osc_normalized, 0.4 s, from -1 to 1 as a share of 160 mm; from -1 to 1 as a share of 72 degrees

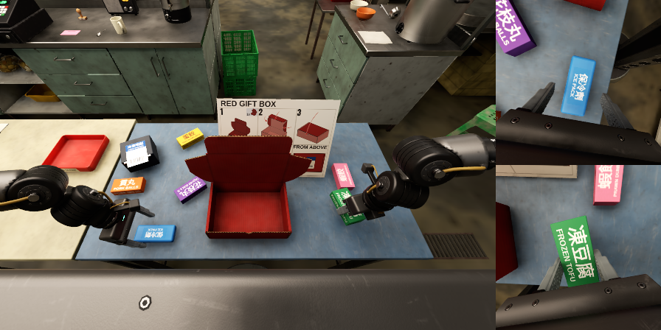R 347 -323 98, 17 4 -98, 25 -97 0, 54. L 294 325 59, 0 -34 -94, -100 0 0, 86. Base. Head 0 56. Camera 121 0 684, 56 0 -83, 0 -100 0

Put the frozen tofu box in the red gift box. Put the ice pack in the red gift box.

[0.000, 0.000, 0.000, 0.000, 0.000, 0.000, 0.19, 0.000, -0.035, -0.163, 0.000, 0.000, 0.000, -0.56, 0.000, 0.000, 0.000, 0.000, 0.000]
